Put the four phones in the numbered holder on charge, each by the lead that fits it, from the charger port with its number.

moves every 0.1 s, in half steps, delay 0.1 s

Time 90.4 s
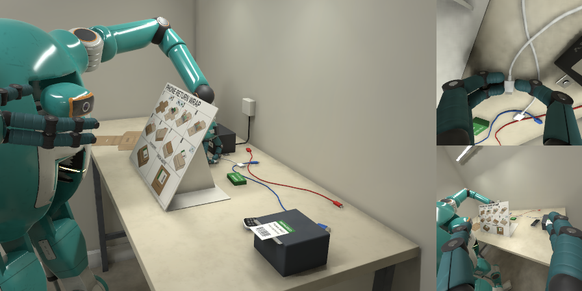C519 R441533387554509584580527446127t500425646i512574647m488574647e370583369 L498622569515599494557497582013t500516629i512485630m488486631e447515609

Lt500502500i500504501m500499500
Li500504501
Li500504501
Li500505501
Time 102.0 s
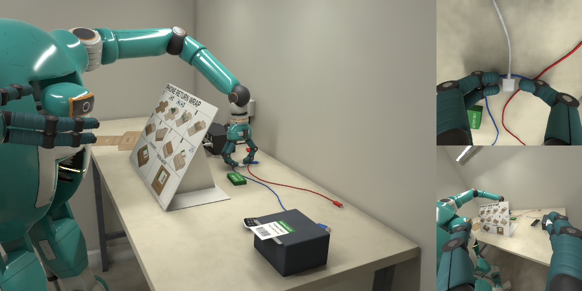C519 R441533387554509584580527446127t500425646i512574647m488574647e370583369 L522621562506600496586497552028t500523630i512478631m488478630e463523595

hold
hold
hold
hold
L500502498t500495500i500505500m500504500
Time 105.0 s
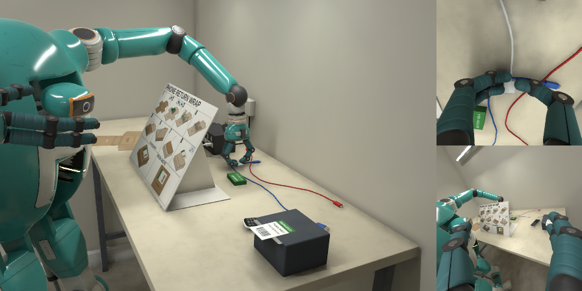C519 R441533387554509584580527446127t500425646i512574647m488574647e370583369 L519620561507600495586496551009t500516630i512495631m488486631e462521596

L445500500491510494500
L449504499491510494500
L462510498i500507496
L478514497
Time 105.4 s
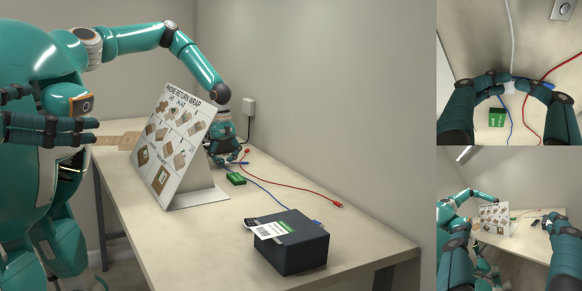C519 R441533387554509584580527446127t500425646i512574647m488574647e370583369 L507619561510599489589496545009t500516630i512496631m488486631e454518603

L490510500t500495497i500502498m500504498
Lt500500498i500492499m500498499
Lt500504499i500485499m500495499
L500502500t500505500i500486500m500494500
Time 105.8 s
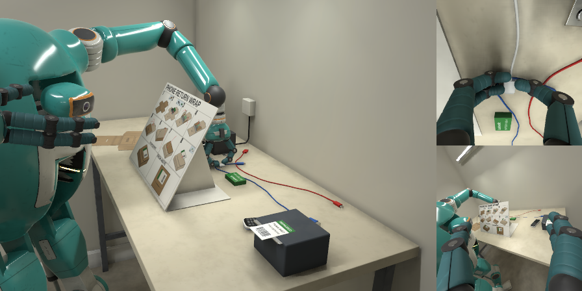C519 R441533387554509584580527446127t500425646i512574647m488574647e370583369 L504621560510599488590496544010t500517630i512494631m488486631e453518604

Li500491500
Lm500498500
hold
hold
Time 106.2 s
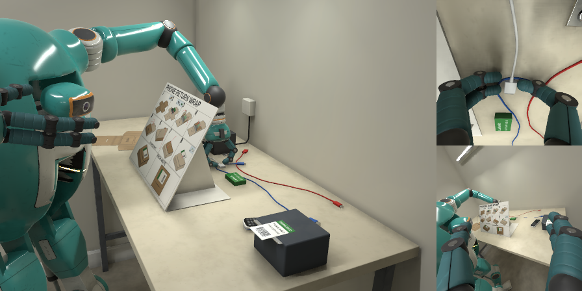C519 R441533387554509584580527446127t500425646i512574647m488574647e370583369 L504622560510599488590496544023t500521629i512481630m488480630e453518604

L500502500
L500504500
L500506500
hold
L500506500t500500501i500500501
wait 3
L502500498507506508500
L505494495511510515500
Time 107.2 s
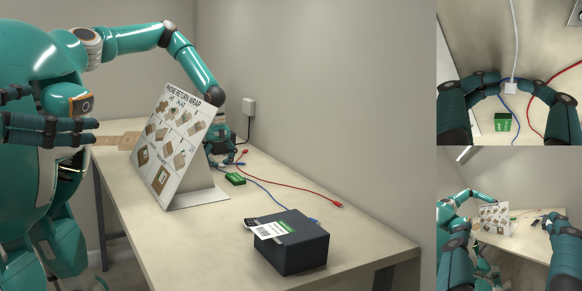C519 R441533387554509584580527446127t500425646i512574647m488574647e370583369 L504622560510599489590496544024t500521629i512480630m488480630e453518604

L511496488511510515500t500500501
L511498486510508512500
L508500491507506508500
L503500497
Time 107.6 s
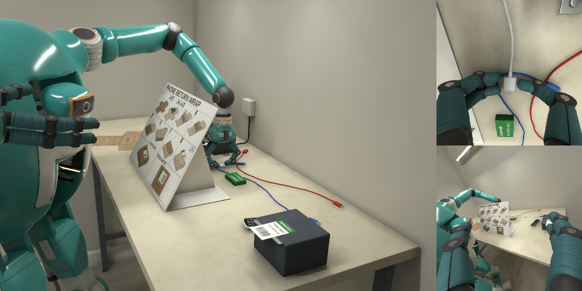C519 R441533387554509584580527446127t500425646i512574647m488574647e370583369 L506621559500600496593502538024t500521630i512480631m488480630e459520599

Lt500500499
Lt500496499i500505499m500504500
Lt500495500i500505500
Li500505500m500505500
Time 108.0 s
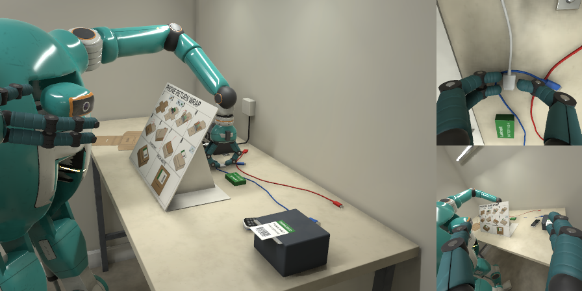C519 R441533387554509584580527446127t500425646i512574647m488574647e370583369 L506621558498600497593502537020t500519629i512482631m488482630e460520598

Lt500497500i500505500m500505500
Lt500497500i500505500m500505500
Lt500501499i500501499m500500501
Lt500499498i500502498m500501499
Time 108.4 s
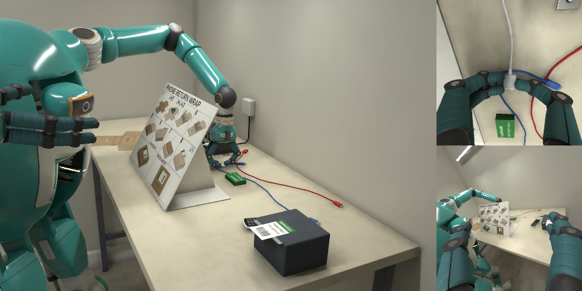C519 R441533387554509584580527446127t500425646i512574647m488574647e370583369 L506621558499600497593502537014t500517631i512486632m488486631e460520598

Lt500497497i500503498m500502498
Lt500495497i500504498m500503498
hold
Li500505498m500504498
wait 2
L494490511500498500500
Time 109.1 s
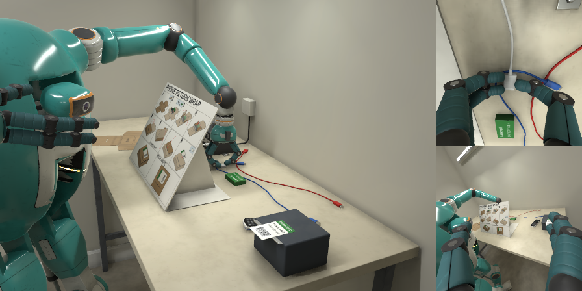C519 R441533387554509584580527446127t500425646i512574647m488574647e370583369 L506621558499600497593502537014t500517629i512486630m488486631e460520598

L487482524500496500500
L480486537500494500500
L473498541500492500500
L478510534
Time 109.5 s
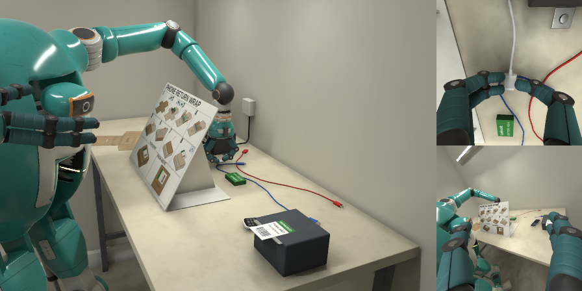C519 R441533387554509584580527446127t500425646i512574647m488574647e370583369 L504619563499600497592502539014t500517629i512486631m488486631e456518601

L487516522500498500500t500496498i500504499m500503499
L496512511t500499500i500501500m500501500
Lt500501500i500499500m500499500
Lt500502500i500498500m500498500
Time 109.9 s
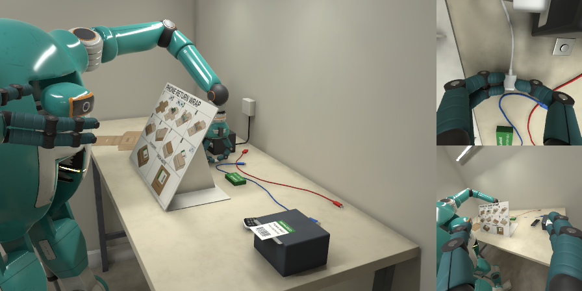C519 R441533387554509584580527446127t500425646i512574647m488574647e370583369 L500621568499600497591502542014t500517630i512486631m488486631e453518604

Lt500504500i500496500m500496500
Lt500505500i500494500m500494500
hold
hold
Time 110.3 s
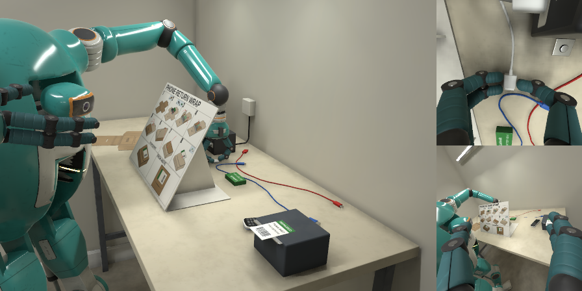C519 R441533387554509584580527446127t500425646i512574647m488574647e370583369 L500621568499600497591502542021t500521630i512482631m488482631e453518604

hold
hold
L500500500498500500500
L498500502493500492500
L497500505488498487500
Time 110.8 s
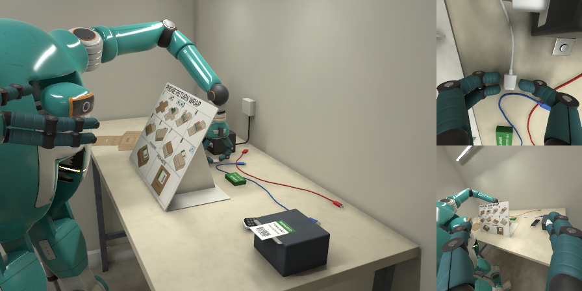C519 R441533387554509584580527446127t500425646i512574647m488574647e370583369 L500621568499600497591502542026t500523629i512479631m488479631e453518604

L496502507486498487500
L496504507488500487500
L497504503493500492500
L500504502
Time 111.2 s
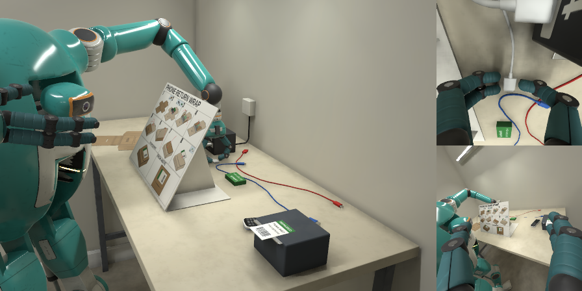C519 R441533387554509584580527446127t500425646i512574647m488574647e370583369 L500621569509599488591497542026t500523629i512479631m488479631e448516608

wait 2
Li500499500
hold
Lt500499500
L500500502
L499500504t500495500i500503501m500504500
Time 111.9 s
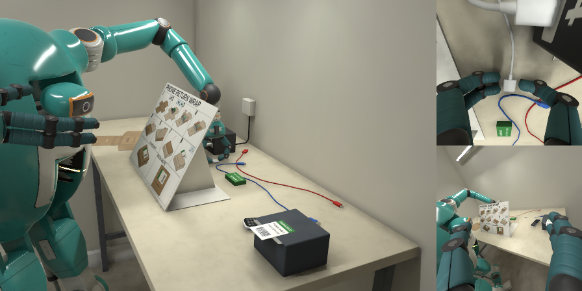C519 R441533387554509584580527446127t500425646i512574647m488574647e370583369 L500622570510599488590497542026t500523629i512479630m488479631e447516608

L499500504t500495500i500504501m500505500
Li500504501m500505500
Lt500497500i500505500m500505500
L502502500t500497500i500505500m500505500
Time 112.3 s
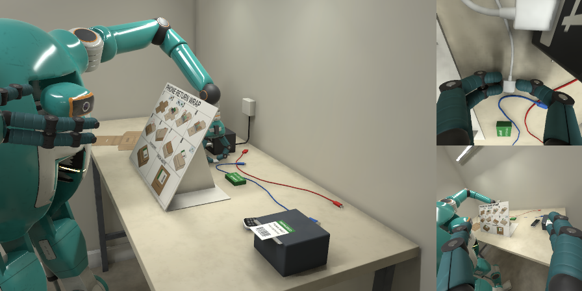C519 R441533387554509584580527446127t500425646i512574647m488574647e370583369 L500622570510599488590497542018t500518629i512482631m488483631e447516609

Lt500502500i500505500m500501500
Li500505500
Li500505500m500500499
Li500505500
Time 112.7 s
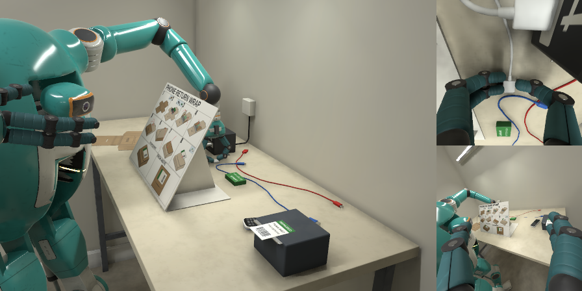C519 R441533387554509584580527446127t500425646i512574647m488574647e370583369 L500622570510599488590497542014t500518630i512488631m488485631e447516608

Li500505500
Li500505500
Lt500496499i500500499m500501500
L500500500t500493498i500501499m500504499
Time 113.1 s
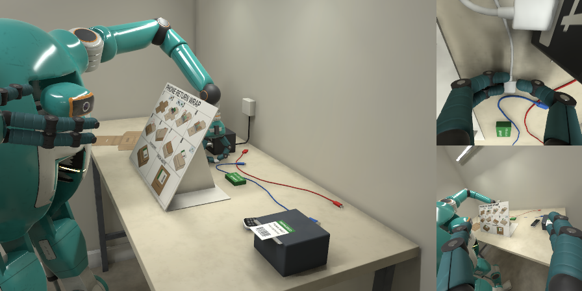C519 R441533387554509584580527446127t500425646i512574647m488574647e370583369 L500622570510599488590497542013t500519630i512494630m488485630e447516608

Lt500494498
hold
Lt500496498i500503498
Lt500495498m500505498
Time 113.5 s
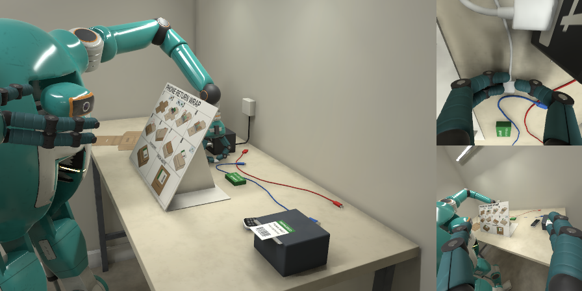C519 R441533387554509584580527446127t500425646i512574647m488574647e370583369 L500622570510599487591497542010t500516629i512493630m488485631e447516609

hold
Lt500494497i500504498m500506498
L500498500
L500488500t500493496m500507497
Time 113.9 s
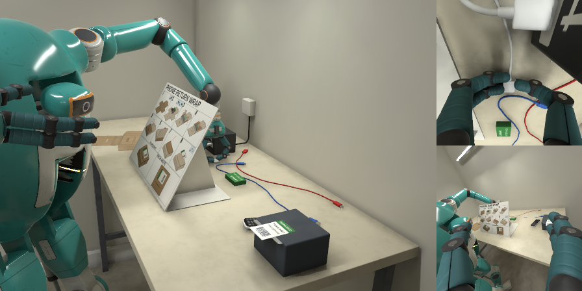C519 R441533387554509584580527446127t500425646i512574647m488574647e370583369 L500622570510599487590497542010t500516629i512493630m488485631e447516608

L500476500i500505498
L500462500
L498452502500498500500
L491448512498484500500
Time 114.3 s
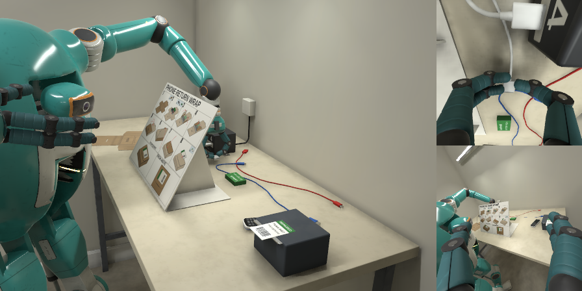C519 R441533387554509584580527446127t500425646i512574647m488574647e370583369 L500617570510599487590496542009t500516629i512494630m488485631e445514610

L480448526498468502500
L469450538498454502500
L463452549498442502500
L456458560497434503500
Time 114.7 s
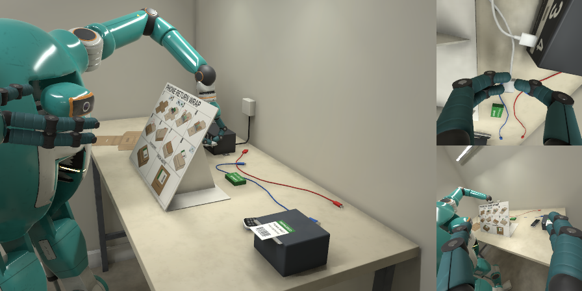C519 R441533387554509584580527446127t500425646i512574647m488574647e370583369 L496605575512599488579497561009t500516630i512494630m488485631e435507614

L451466567497430503500
L447476575500430502500e419474513
L444486580502430502500e422478510
L432494586500432498500e418476503
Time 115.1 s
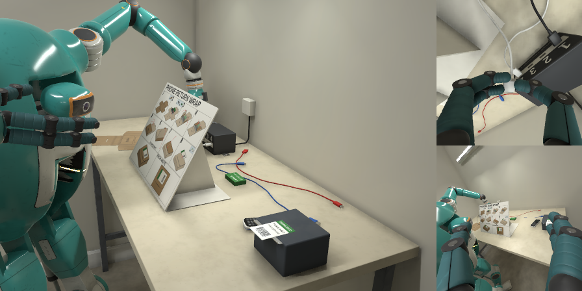C519 R441533387554509584580527446127t500425646i512574647m488574647e370583369 L485597590516598493537500593009t500516630i512494630m488485631e417500617

L422502587501438496500e413470496
L412508585502446492500e414472490
L413514581502452492500e421474487
L422522575501458496500e447482489
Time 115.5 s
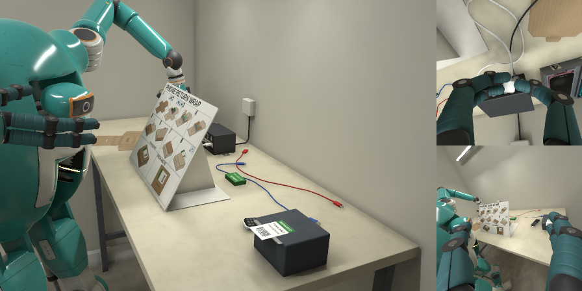C519 R441533387554509584580527446127t500425646i512574647m488574647e370583369 L468598610521598502490500600009t500516630i512494630m488485631e399494617

L436534570500466502500e479494493
L466538562501474506500e509506504
L495540552500480508500
L522538540500488510500
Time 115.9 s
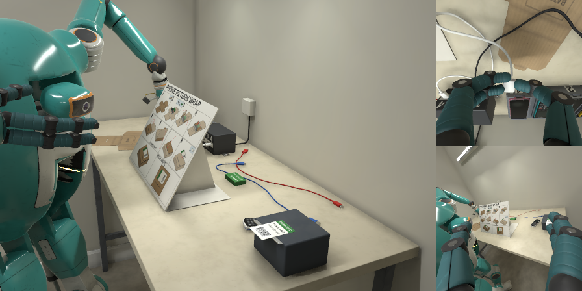C519 R441533387554509584580527446127t500425646i512574647m488574647e370583369 L454605625519598507464500593009t500516630i512494630m488485631e393493616

L539534529502494511500
L539526521502496509500
L529518517501498506500
L516510510
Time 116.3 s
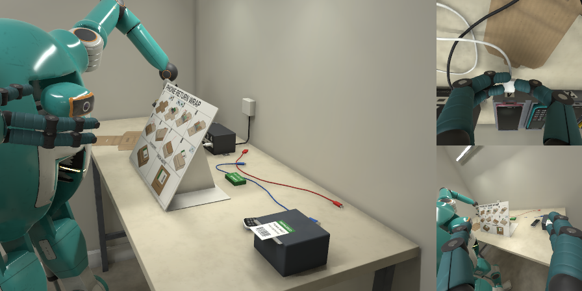C519 R441533387554509584580527446127t500425646i512574647m488574647e370583369 L460612633512599509458497591009t500516630i512494630m488485631e406498618

hold
hold
hold
L507498504
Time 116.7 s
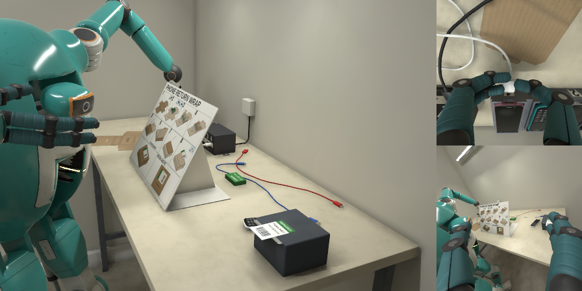C519 R441533387554509584580527446127t500425646i512574647m488574647e370583369 L463613634510599509458497591009t500516630i512494630m488485631e409499618

L514496509
L518496510502502500500
L518498510
L515498507
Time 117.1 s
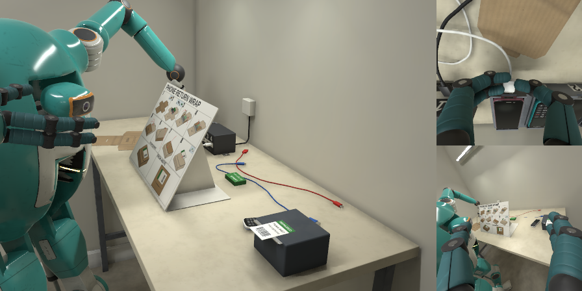C519 R441533387554509584580527446127t500425646i512574647m488574647e370583369 L465613636510599509458496591009t500516630i512494630m488485631e410500618

L511500506
L507502504
L505502503
L503502503
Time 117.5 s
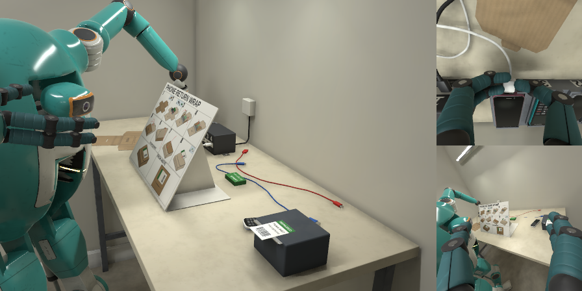C519 R441533387554509584580527446127t500425646i512574647m488574647e370583369 L468613637510599509458496591009t500516630i512494630m488485631e412500618

L502502500
L504500501
L503500503
L503502503
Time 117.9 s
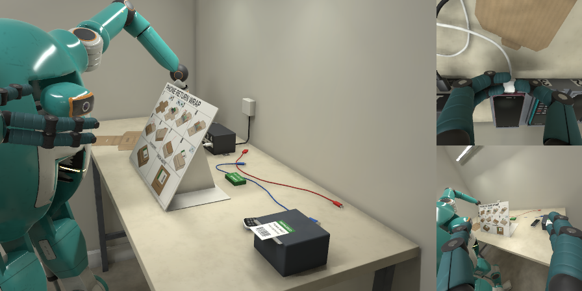C519 R441533387554509584580527446127t500425646i512574647m488574647e370583369 L468613637510599509458496591009t500516630i512494630m488485631e413501618

hold
L502500500
hold
hold
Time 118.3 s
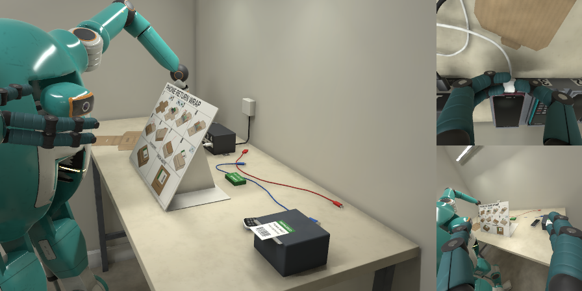C519 R441533387554509584580527446127t500425646i512574647m488574647e370583369 L468613637510599510458496591009t500516630i512494630m488485631e413501618

L502500500504502501500
L504500501507502504500
L506500501507500504500
hold
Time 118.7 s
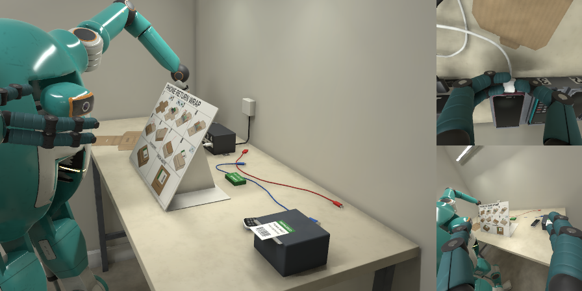C519 R441533387554509584580527446127t500425646i512574647m488574647e370583369 L468613637509599513459492591009t500516630i512494630m488485631e414501618

L505500503488500497500
L507498504477500493500
L507498504486500497500
L508498502500500502500
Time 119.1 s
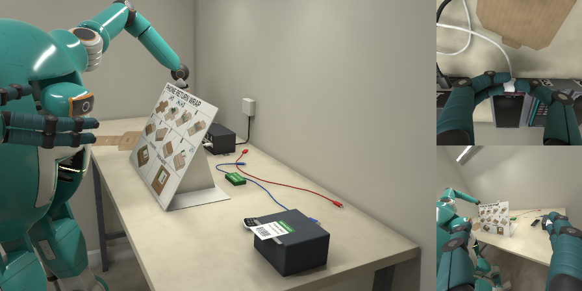C519 R441533387554509584580527446127t500425646i512574647m488574647e370583369 L469613637511599504459501591009t500516630i512494630m488485631e414501618

L512500503505500503500
L516500503505500503500
L515500505
L517500508
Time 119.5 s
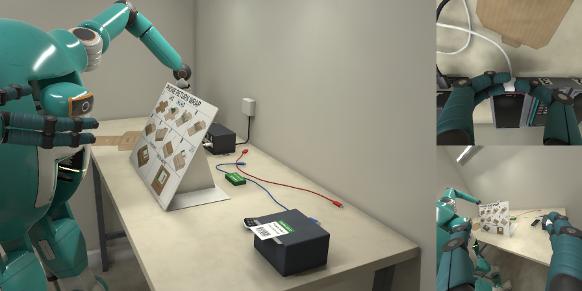C519 R441533387554509584580527446127t500425646i512574647m488574647e370583369 L469612638507600507459497591009t500516630i512494630m488485631e415502618

L517500508
L517500508
L513500505
hold
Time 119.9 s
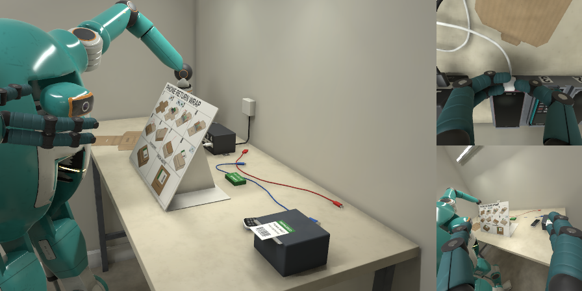C519 R441533387554509584580527446127t500425646i512574647m488574647e370583369 L470612638507600507459497591009t500516630i512494630m488485631e416502618

hold
L507500504
L502498500
L500498500
L496498499t500492497
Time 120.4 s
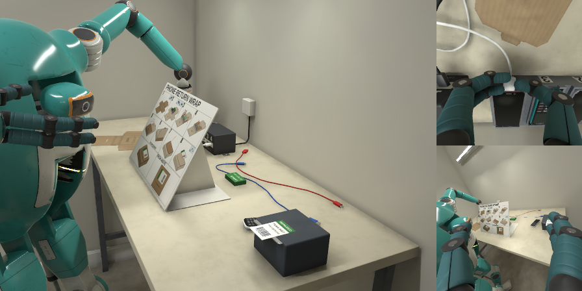C519 R441533387554509584580527446127t500425646i512574647m488574647e370583369 L470612638508599507459497591009t500516630i512494630m488485631e415502618

Lt500495497i500500498m500505497
L500500500t500500499i500493500m500500499
Lt500504500i500488500m500496499
L500500500i500489501
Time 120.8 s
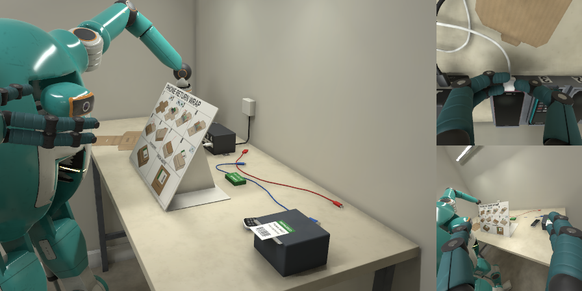C519 R441533387554509584580527446127t500425646i512574647m488574647e370583369 L470612638508599507459497591010t500516630i512492630m488485631e415501618

hold
hold
hold
L500498500
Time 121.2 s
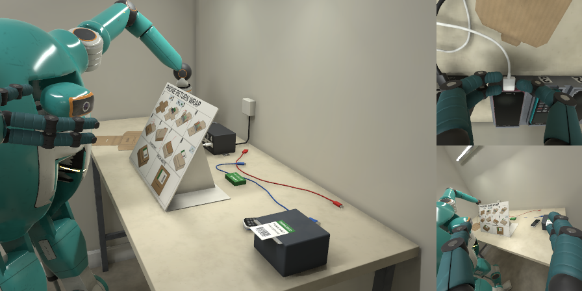C519 R441533387554509584580527446127t500425646i512574647m488574647e370583369 L470612638508599507459497591021t500520630i512482631m488482630e415501618

L500486500
L496472499t500499500i500501500m500501501
L487460493
L483456484500502498500m500501500
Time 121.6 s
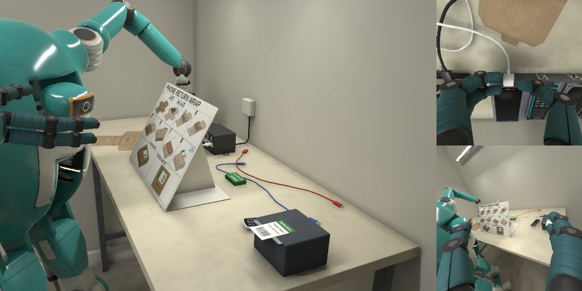C519 R441533387554509584580527446127t500425646i512574647m488574647e370583369 L469608638508599507459497591021t500519630i512482631m488482631e412500618

L497454465502504490500
L519456439504508482500e456486497
L542460417505512477500e472492498
L559468404505514475500e496496499
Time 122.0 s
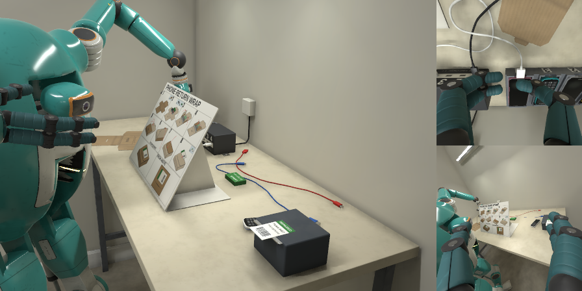C519 R441533387554509584580527446127t500425646i512574647m488574647e370583369 L471598627518598509463498593019t500519630i512482631m488482631e402496618

L569478400504514480500e524504501
L573488397503514486500
L575498398499514494500
L575508398498514500500
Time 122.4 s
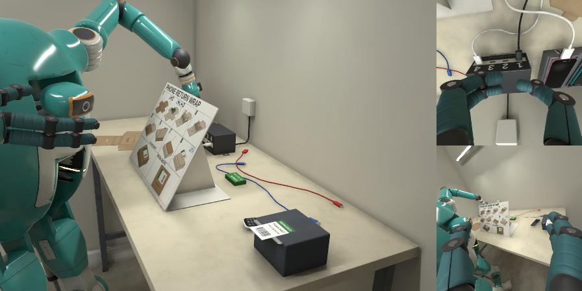C519 R441533387554509584580527446127t500425646i512574647m488574647e370583369 L486593605531594509473499596019t500519630i512482631m488482631e407497618

L575518400499514504500
L572526401498512508500
L568540404497512512500
L561552409497510516500
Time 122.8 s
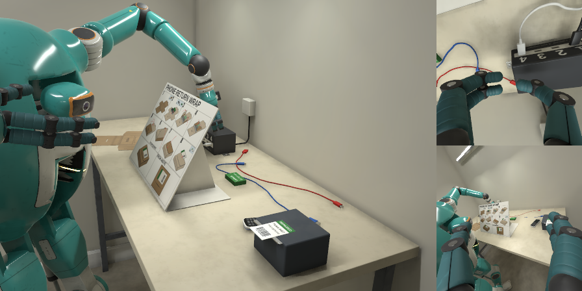C519 R441533387554509584580527446127t500425646i512574647m488574647e370583369 L503598583528596505483500598019t500519630i512482631m488482631e429504615

L551556423497508516500
L540552437497508514500e580536452
L531542453500506510500
L522530466500504508500
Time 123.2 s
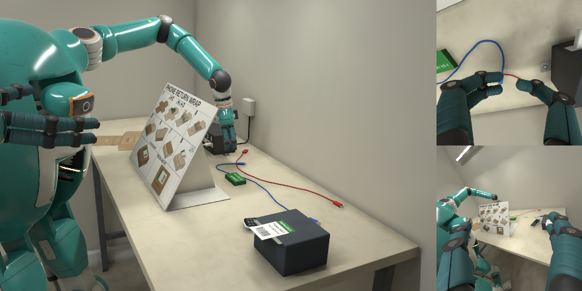C519 R441533387554509584580527446127t500425646i512574647m488574647e370583369 L514610566517599502489500599019t500519630i512482631m488482631e451514605

L510518482
hold
hold
hold
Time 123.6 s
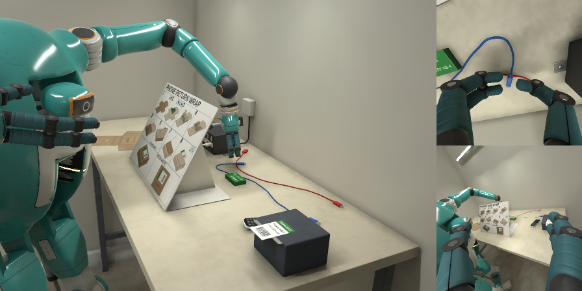C519 R441533387554509584580527446127t500425646i512574647m488574647e370583369 L516613563514599502490499600019t500519630i512482631m488482631e457517601

L512508501498504498500
L526516504499510494500
L532520505500514492500
L532522505500514492500
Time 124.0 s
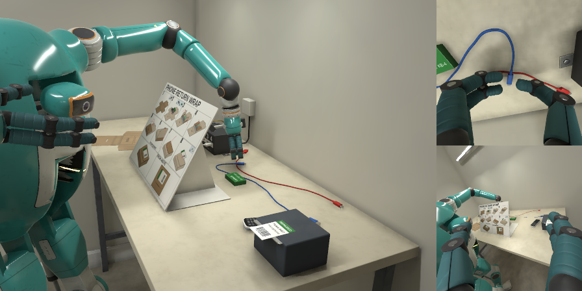C519 R441533387554509584580527446127t500425646i512574647m488574647e370583369 L519615564517599501495500600019t500519630i512482631m488482631e458518600

L524522503499510494500
L514522501
L508520502500502498500
L502518500
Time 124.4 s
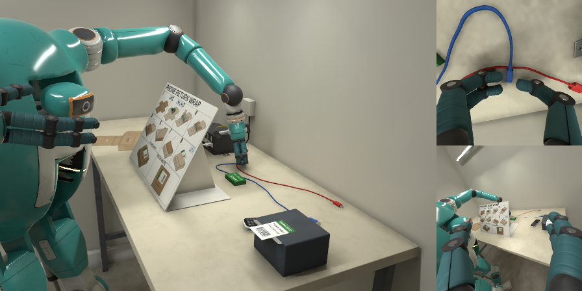C519 R441533387554509584580527446127t500425646i512574647m488574647e370583369 L524620564520598499501500600019t500519630i512482631m488482631e460522598

L498510500
L494504501
L487502501
L481502502
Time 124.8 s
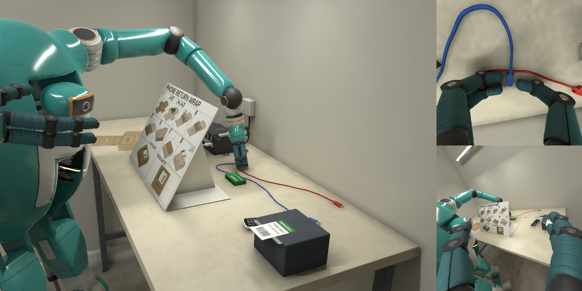C519 R441533387554509584580527446127t500425646i512574647m488574647e370583369 L524621564521598499502500600019t500519630i512483630m488482631e460523598

L477502501
L479502502i500499501
hold
hold
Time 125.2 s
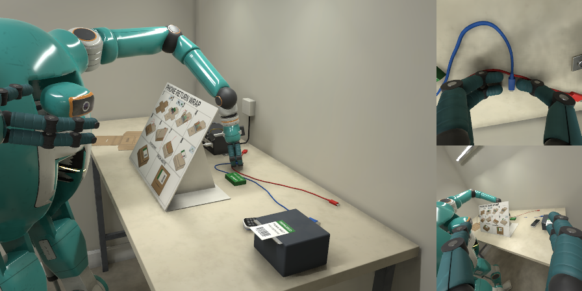C519 R441533387554509584580527446127t500425646i512574647m488574647e370583369 L519621564521598500502500600019t500519630i512483630m488482631e458522600

L506502499i500498501
L510502500
L510502500
L506504499i500498502
